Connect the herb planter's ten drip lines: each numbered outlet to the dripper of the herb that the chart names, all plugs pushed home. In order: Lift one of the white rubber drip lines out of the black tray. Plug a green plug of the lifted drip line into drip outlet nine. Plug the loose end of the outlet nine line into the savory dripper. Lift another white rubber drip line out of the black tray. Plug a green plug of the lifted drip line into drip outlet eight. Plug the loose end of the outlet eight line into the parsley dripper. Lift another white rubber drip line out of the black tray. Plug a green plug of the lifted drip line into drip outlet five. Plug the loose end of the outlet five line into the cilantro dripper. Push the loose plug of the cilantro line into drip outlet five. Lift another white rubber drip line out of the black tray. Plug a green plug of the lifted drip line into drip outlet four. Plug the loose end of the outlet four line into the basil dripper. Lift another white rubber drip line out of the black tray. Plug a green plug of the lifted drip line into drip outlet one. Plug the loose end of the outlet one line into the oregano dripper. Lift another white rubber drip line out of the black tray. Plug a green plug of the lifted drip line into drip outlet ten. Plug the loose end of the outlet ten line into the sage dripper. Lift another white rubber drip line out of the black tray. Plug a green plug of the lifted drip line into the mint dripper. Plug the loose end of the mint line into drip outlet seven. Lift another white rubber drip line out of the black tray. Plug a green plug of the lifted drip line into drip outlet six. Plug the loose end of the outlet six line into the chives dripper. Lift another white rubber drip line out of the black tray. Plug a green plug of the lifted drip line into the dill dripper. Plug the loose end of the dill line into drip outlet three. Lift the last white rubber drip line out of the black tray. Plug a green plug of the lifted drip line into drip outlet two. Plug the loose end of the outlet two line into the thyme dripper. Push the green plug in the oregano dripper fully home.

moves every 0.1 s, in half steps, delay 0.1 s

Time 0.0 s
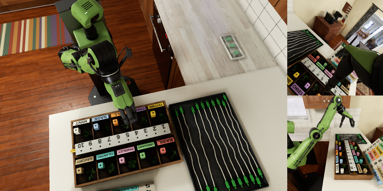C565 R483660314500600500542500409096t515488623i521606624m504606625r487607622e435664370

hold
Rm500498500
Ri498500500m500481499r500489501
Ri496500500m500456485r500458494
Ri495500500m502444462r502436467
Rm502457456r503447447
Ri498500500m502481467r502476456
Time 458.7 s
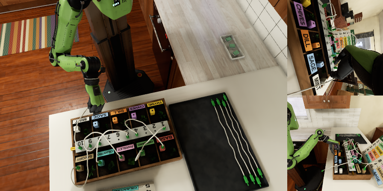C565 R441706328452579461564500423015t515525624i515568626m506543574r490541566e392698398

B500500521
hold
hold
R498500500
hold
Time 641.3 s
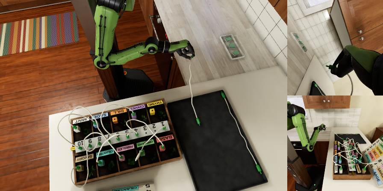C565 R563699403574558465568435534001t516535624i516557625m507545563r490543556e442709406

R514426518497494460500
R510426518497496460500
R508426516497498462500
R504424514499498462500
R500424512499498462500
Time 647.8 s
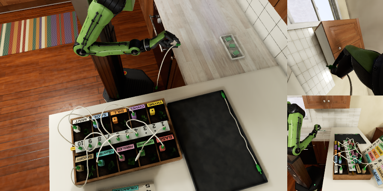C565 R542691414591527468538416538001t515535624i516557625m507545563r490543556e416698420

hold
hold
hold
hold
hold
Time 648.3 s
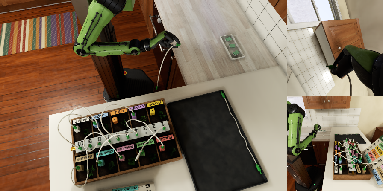C565 R542691414591527468538416538001t515535624i516557625m507545563r490543556e416698420

hold
hold
hold
B500500498
B500500490
B500500477
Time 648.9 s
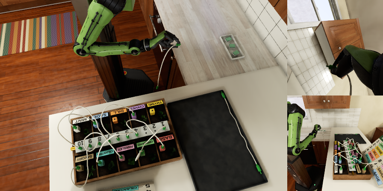C565 R542691413591527468538416538001t515535624i516557625m507545563r490543556e415698420

B500500463
B500500451
B500500441
B500500433
B500500427
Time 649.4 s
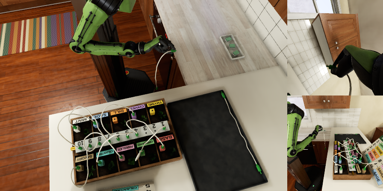C565 R531691400584527453544416532001t515535624i516557625m507545563r490543556e407698428

R498500500 B500500423
B500500421
B500500422
B500500425
B500500431
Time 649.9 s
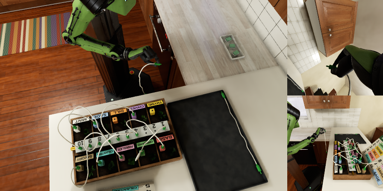C565 R509691381568527432551416518001t515535624i516557625m507545563r490543556e398697444

B500500439
B500500448
R502500500 B500500459
B500500471
B500500485
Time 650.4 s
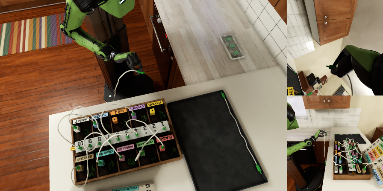C565 R491691373554527420553416508001t515535624i516557625m507545563r490543556e394697454

hold
hold
hold
B500500500
hold
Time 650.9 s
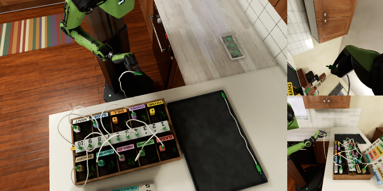C565 R489691372552527419554416507001t515535624i516557625m507545563r490543556e394697454

hold
hold
hold
hold
hold
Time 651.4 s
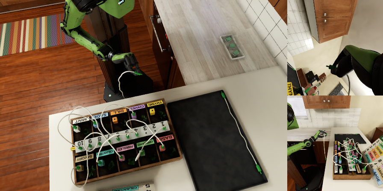C565 R489691372552527419554416507001t515535624i516557625m507545563r490543556e394697455

hold
hold
hold
R488518514506496508500
R477538529512492514500
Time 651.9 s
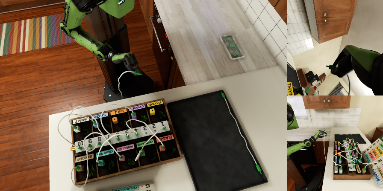C565 R489692372552527419554416507001t515535624i516557625m507545563r490543556e392696455

R469548535516488520500
R469550535520482522500
R473546531520478522500
R479544524518478522500
R482540520519476524500
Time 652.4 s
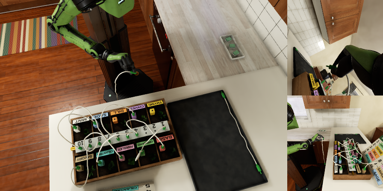C565 R482705381556549434568426503001t515535624i516557625m507545563r490543556e376684448

R482534516519476524500
R482530508517476524500
R484530500515478524500
R486528494515478526500
R486524486513480528500
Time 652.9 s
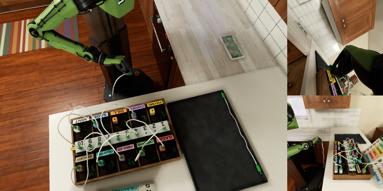C565 R477715385555570455581441508001t515535624i516557625m507545563r490543556e364673422

R487518476511482532500
R487514466507484534500
R489508454503488534500
R491500440501494534500
R494490426495500536500
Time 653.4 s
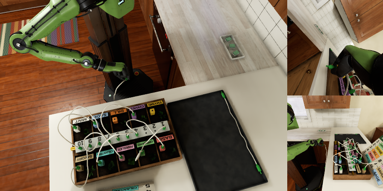C565 R473719377538587468592466517001t515535624i516557625m507545563r490543556e367654385

R498480414489506534500
R502470408485516526500
R502462410480524518500
R498462416480528510500
R494464424480530504500
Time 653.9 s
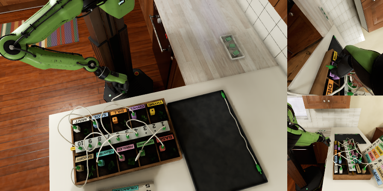C565 R471713353511589456599491507001t515535624i516557625m507545563r490543556e379633364

R486470432480532500500
R483474438480534498500
R475482445480532498500e473556533
R469488445478530503500
R463502445476526509500
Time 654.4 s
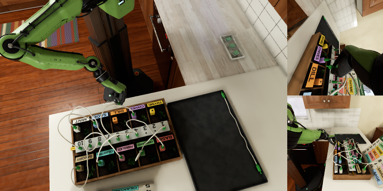C565 R466706335495580440597490479001t515535624i516557625m507545563r490543556e376642369

R463518449478522512500
R475540461484516512500
R489556476492508510500
R502552490496502508500
R508536498498500504500
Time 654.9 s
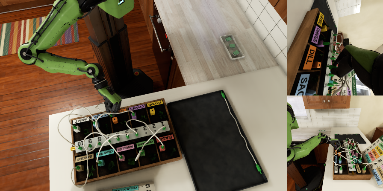C565 R458714325479571432594496466001t515535624i516557625m507545563r490543556e376674387

R506518500
hold
hold
R500500500
hold
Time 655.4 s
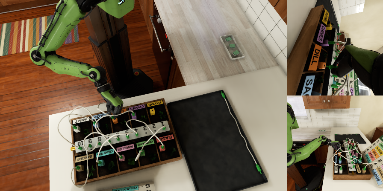C565 R459718325478570432594497466001t515535624i516557625m507545563r490543556e378678390

R502500502500500500500
hold
hold
hold
hold
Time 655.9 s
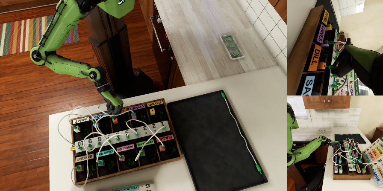C565 R459718325478570432594497466001t515535624i516557625m507545563r490543556e378679390

hold
R500502498
R500506496
R502508496
R502508498
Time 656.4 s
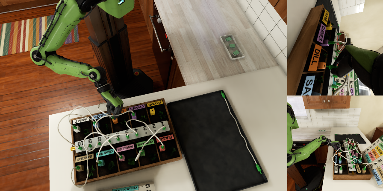C565 R459718324478570432594497466001t515535624i516557625m507545563r490543556e379680391

R500508500
R500508502502500498500
R500506504502498498500
R502506506
R504504508
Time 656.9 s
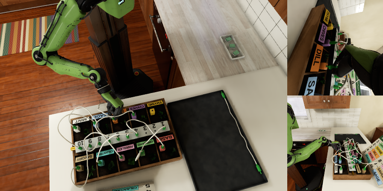C565 R460720324479571432594496467001t515535624i516557625m507545563r490543556e379681392

R504504508502504498500
R502504504506510496500
R500504500506512494500
R500504500504510494500
hold
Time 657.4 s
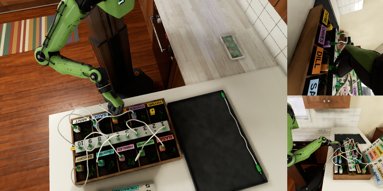C565 R460721325478573436592494461001t513535624i516557625m507545563r490543556e381684393

Rt504517494i504482493
hold
hold
hold
hold
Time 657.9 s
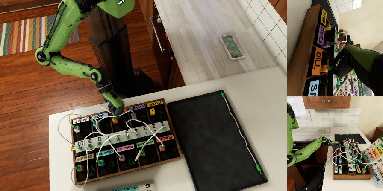C565 R461721325478574436592493461000t513536623i522557626m507545563r490543556e381684393

hold
hold
R490504500502500502500t504520493i498479490
R484506500t505527488i500472485
R484510500t505528488i500471485
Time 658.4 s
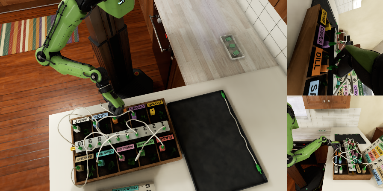C565 R460721325478574436592493461000t513536623i520557626m507545563r490543556e380682392

R488512500t505528487i502470484
R492516500502500502500i505470484
R492520498t505529487
R490518498i505469484
hold
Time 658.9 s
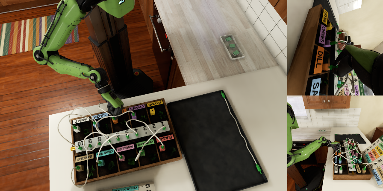C565 R460722326479574436592493462000t512536623i516557625m507545563r490543556e379682393

hold
R490514496
hold
hold
hold
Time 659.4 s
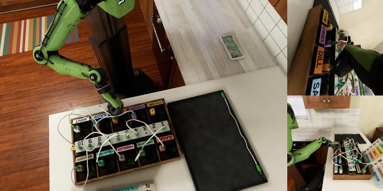C565 R459722326479574436592493462000t512536623i516558626m507545563r490543556e379682393

hold
R492514498
R496514500
R494518500
R492522498
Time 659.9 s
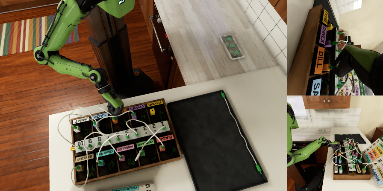C565 R460722326479574437592493461000t511536623i516557625m507545563r490543556e380683394

R490524498504502502500
R488526496
R488520496
R486520496
R488520496
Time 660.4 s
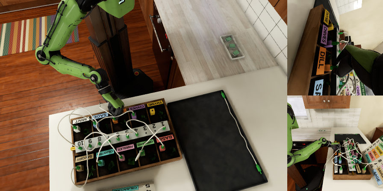C565 R460724326479575437592493462000t510537623i516558626m507545563r490543556e380684394

R490518498
R494506498502502504500
R496494498500502502500
R496492500500502502500
hold
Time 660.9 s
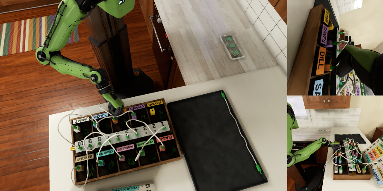C565 R460723326478575437592494461000t512537623i517558626m507545563r490543556e380684394

hold
hold
hold
hold
hold
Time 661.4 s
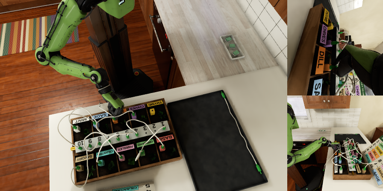C565 R460723326478575437592494461000t512536623i517558626m507545563r490543556e380684394

hold
Rt505525489i504472486r500500501
Rt504512496i501486494m500499504r500499504
Rt503495500i499504499m500497506r500499507
Rt502489501i498510500m500499506r500499507
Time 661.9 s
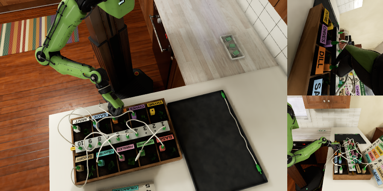C565 R460723326478575437592494461000t513536624i516558626m507544565r490542558e380684394

Rt502488501i499511500r500499506
Ri499510500m500500502r500499506
Rt501497500i500503500m500500502r500499505
Rr500500504
Rt500501500i500498500m500500502
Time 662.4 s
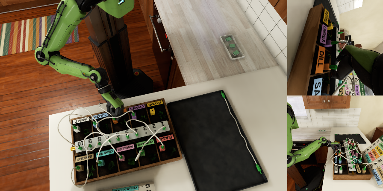C565 R459723326478575437592494460017t515525624i515570625m507543571r490540567e380683394

Rm499500502
R502490508m499500502r499500500
R508472522m500500502
R503458540502500500500m500501502r499500499
R491450556504498502500r500500498
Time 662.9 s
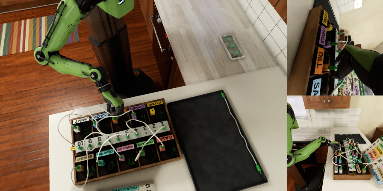C565 R460719329478575437592494460015t515525624i515569625m506543573r489540568e379681393

R479454550506496502500
R481470528508494500500
R488488512512490498500
R500498514518488500500
R515502524520482500500
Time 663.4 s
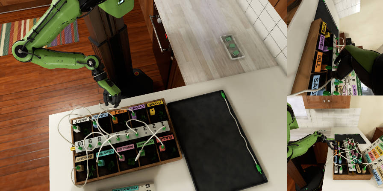C565 R457711338482579442594497466016t515525624i515569625m506544574r490540567e373647373

R531504533518474498500
R539506539514468494500
R537506539508464490500
R535504537502464488500
R533504537498464486500
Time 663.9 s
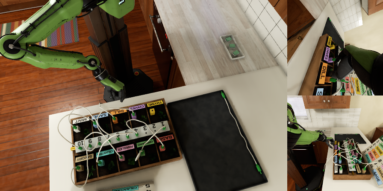C565 R466713347500586449599495491016t515525624i515569625m506544574r490540567e376639368

R527512539496466484500
R517526544492466484500
R497546548488472488500
R471568549488484492500
R453582547492494498500
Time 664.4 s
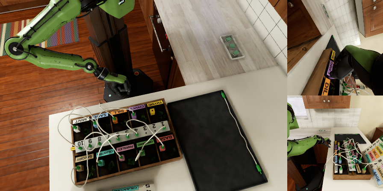C565 R471720358525581446597484520016t515525624i515569625m506544574r490540567e367658388

R445586545494498504500
R443588539492502504500
R445588535488504500500
R445592533482506498500
R447594533476506497500
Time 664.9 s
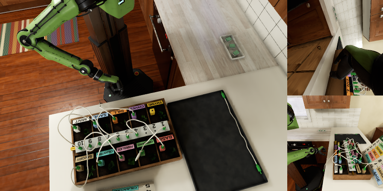C565 R456743369524575438597486521016t515525624i515569625m506544574r490540567e364673420

R447594537472504497500
R447590541468504501500
R451584543472504505500
R457578545476504509500
R469568533484506508500
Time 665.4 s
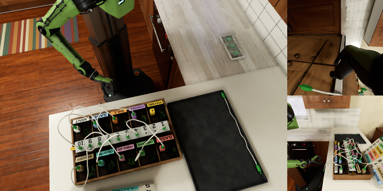C565 R443766379521557420598492519016t515525624i515569625m506544574r490540567e376685446

R484556512496508508500
R496536496
hold
R500504498
hold
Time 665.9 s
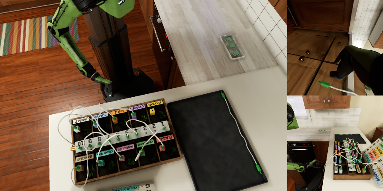C565 R439776381515554417599497515016t515525624i515569625m506544574r490540567e381689448

hold
R502500500500500500500
hold
R500500500
hold
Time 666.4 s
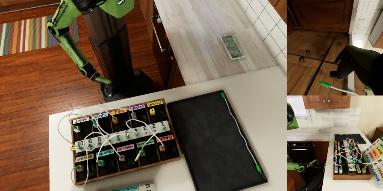C565 R439776381514554417599497515016t515525624i515569625m506544574r490540567e381689448

hold
hold
R478500489502496502500
R455500475502492502500
R449504461500492502500
R461508455500494502500
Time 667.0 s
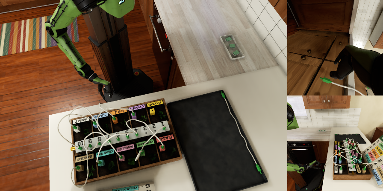C565 R433776378517555418598498519016t515525624i515569625m506544574r490540567e376687441

R483514458498500502500
R499518466498504502500
R507520472498506502500
R507518478
R506512486
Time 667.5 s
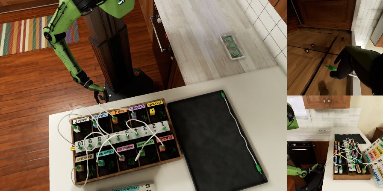C565 R430780368515554417598500517016t515525624i515569625m506544574r490540567e379691435

R502504494500502500500
R500500500500500500500
R500500502
hold
hold
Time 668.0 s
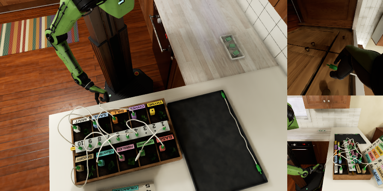C565 R430781367514554417599500516016t515525624i515569625m506544574r490540567e380691435

hold
R500500498t500505500i500495500
hold
Rt500505500i500495500
Rt500504500i500495500
Rt500504500i501495500
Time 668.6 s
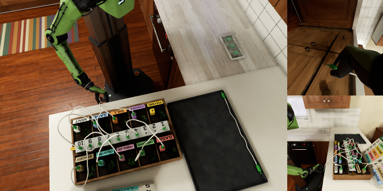C565 R430781367514554417599500516008t515531624i515563625m506544574r490540567e380691435

Rt500504500i501495500
Rt500504500i501495500
Rt500505500i500495500
R500494500t500504499i500496499m500500499r500500499
R500472508502494498500t500510496i501490496m500500497r500500497
